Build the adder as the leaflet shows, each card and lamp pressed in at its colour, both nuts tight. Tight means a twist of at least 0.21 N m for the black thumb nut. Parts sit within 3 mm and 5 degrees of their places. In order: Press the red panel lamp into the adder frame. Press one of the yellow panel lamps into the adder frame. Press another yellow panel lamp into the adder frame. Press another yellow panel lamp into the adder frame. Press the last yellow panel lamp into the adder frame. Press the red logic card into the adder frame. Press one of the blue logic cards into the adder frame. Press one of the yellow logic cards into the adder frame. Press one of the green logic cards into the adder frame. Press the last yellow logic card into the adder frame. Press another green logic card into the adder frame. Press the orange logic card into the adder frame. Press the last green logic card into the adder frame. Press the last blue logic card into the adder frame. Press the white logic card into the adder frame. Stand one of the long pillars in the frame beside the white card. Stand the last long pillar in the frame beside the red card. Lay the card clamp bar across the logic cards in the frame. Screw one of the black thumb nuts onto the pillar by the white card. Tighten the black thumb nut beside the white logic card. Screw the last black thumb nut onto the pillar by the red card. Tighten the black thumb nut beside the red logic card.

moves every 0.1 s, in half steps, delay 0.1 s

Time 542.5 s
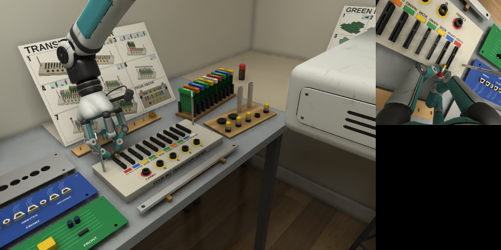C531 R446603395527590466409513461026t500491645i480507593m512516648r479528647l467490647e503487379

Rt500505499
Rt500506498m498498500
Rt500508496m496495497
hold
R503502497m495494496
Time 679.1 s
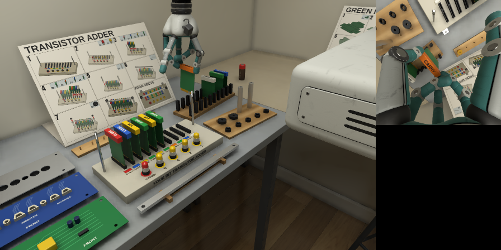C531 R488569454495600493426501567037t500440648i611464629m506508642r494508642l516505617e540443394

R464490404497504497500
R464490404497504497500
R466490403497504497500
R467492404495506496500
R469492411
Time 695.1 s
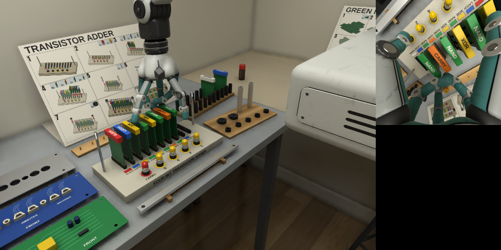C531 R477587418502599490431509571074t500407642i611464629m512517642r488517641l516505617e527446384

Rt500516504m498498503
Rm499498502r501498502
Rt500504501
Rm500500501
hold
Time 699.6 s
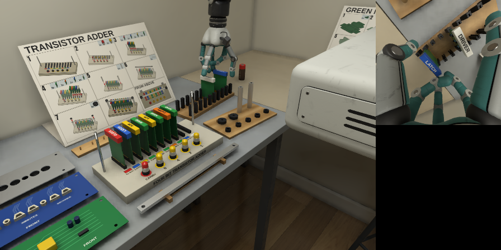C531 R519587496494600493425500566061t500426647i611464629m512517647r488516646l516505617e553471418

hold
hold
Rt500527500m492490498r508489497
Rm489485490r511485491
Rm488484489r511485490
Rt500516498m489484487r512484487
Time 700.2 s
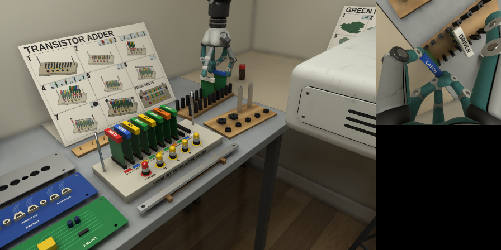C531 R519588496494600493425500566040t500441648i611464629m507510644r493510644l516505617e553471418

Rt500527495m489484487r511485487
Rt500537491m489485487r512485487
Rt500541489r511485487
Rt500540489m489485486r511484486
Rt500538489m488483485
hold
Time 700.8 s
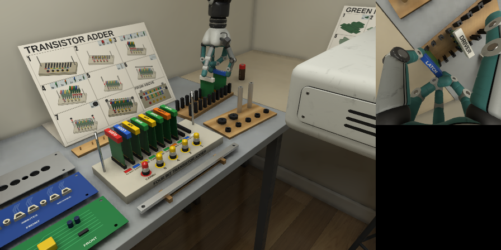C531 R519588496494600493425500566039t500444648i611464629m507512644r494512644l516505617e553471418

hold
R503478497
R504454495
R503426493
R500410490
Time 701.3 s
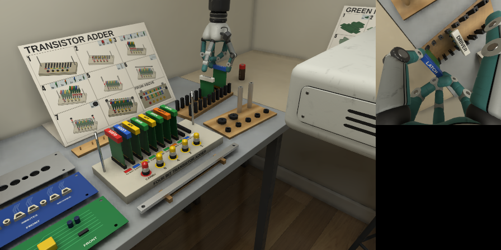C531 R520579495494600494425500566039t500445648i611464629m507512644r494512644l516505617e554465416

R490402474
R480404455498502499500
R469416436
R464430424497502497500
R458452412497502497500
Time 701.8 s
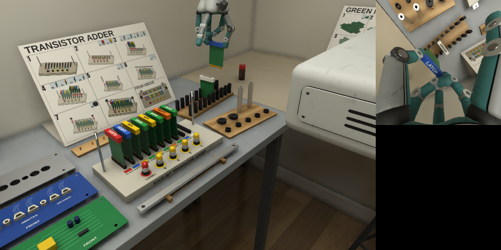C531 R513556483495600493426501567039t500445648i611464629m507512644r494512644l516505617e553447404

R454468404497502497500
R453478400497502497500
R453480403498504499500
R453480403497504497500
R453480403
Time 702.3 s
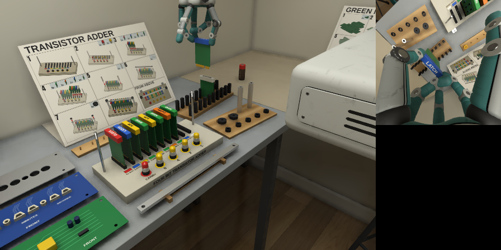C531 R500550457497600492428504569039t500445648i611464629m507512644r494512644l516505617e549434389

R454480401497502497500
R456482402
R456496405496502499500
R459518410496504499500
R467550427
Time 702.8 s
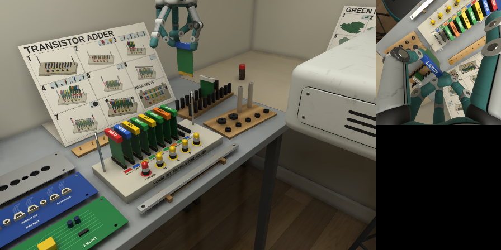C531 R487549432499599490430506571039t500445648i611464629m507512644r494512644l516505617e546428377

R474578443
R484594459498500499500
R490594471
R495574483
R499546494
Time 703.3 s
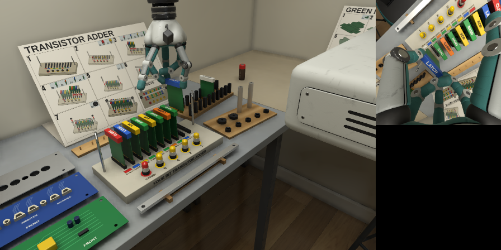C531 R482571421500599489430508571039t500445648i611464629m507512644r494512644l516505617e536436381

R503520500
hold
hold
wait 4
R506498502
hold
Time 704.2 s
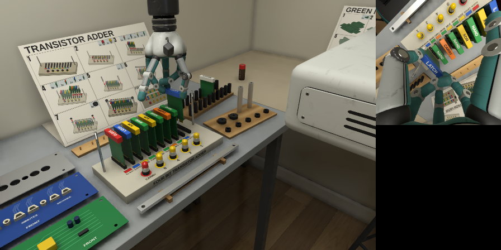C531 R482574421500599489430508571039t500445648i611464629m507512644r494512644l516505617e535438382

hold
hold
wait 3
R502518501503504503500
R502536501507506503500
R503542500
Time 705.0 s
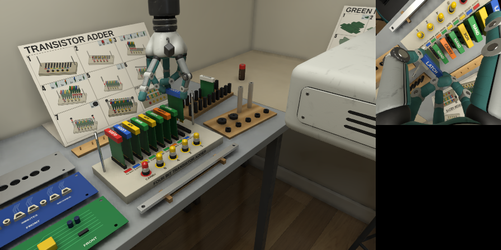C531 R482577422499600491431506572039t500445648i611464629m507512644r494512644l516505617e534439382

R503534500
R504528501
R504522501
R503524500
R503530500
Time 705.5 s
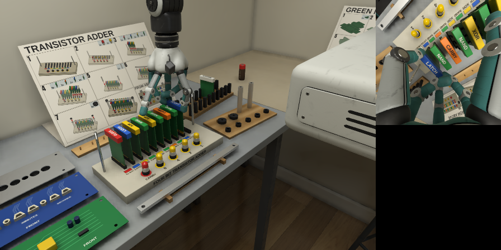C531 R482584422498600492432504573039t500445647i611464629m507512643r494512643l516505617e531443385

R504526498
R504516498
R504510498
R504504498
R504502498
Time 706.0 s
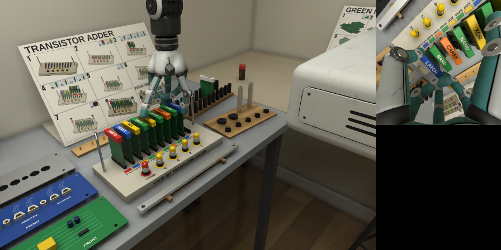C531 R482585422499600492432505573038t500444647i611464629m507511643r494511642l516505617e531444385

hold
hold
Rt500492501m506508500r494508500
Rt500469496
Rt500463492m506508499r494508499
Rt500467491m507509500r493508499
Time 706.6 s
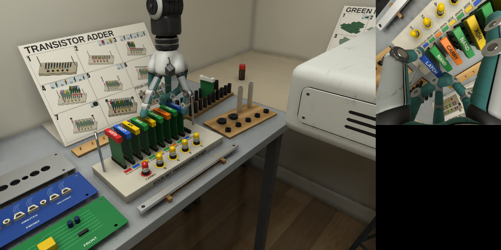C531 R482586422498600492432505573057t500428647i611464629m510516642r490516642l516505617e531444385

Rt500498499m502502502r497502502
Rt500513505m499498503r500498503
Rt500518506m496494502r503494502
Rm498496502r502496502
Rm499498502r501498502
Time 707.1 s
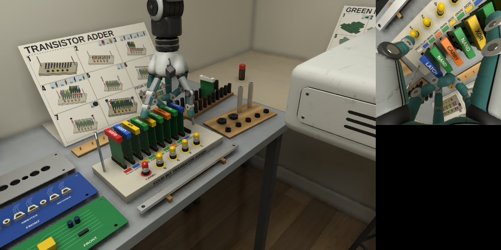C531 R482586422498600492432504573064t500423646i611464629m512517645r488517644l516505617e531443385

Rt500502500
hold
hold
R503476500
R503450503
R509426515
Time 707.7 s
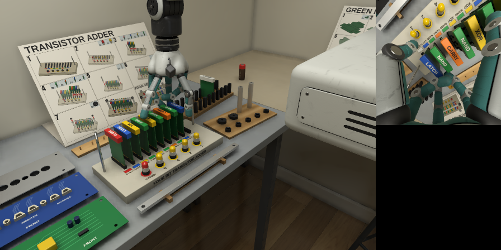C531 R482585422498600492432504573060t500426646i611464629m512517647r488516646l516505617e532442384

R516420531500498500500
R527440558499496502500
R536468583500496503500
R540488597502494501500
R542496598502494501500
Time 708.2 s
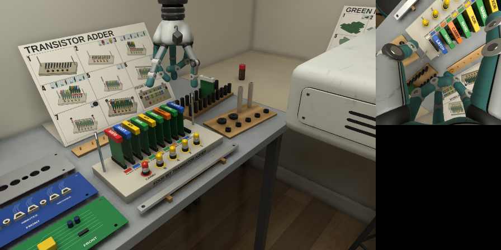C531 R488569436497600493430503571060t500426646i611464629m512517647r488516646l516505617e541437387

R543498596502494501500
R543498596502494501500
R542498598502494501500
R542498598503496503500
R543504596503496503500
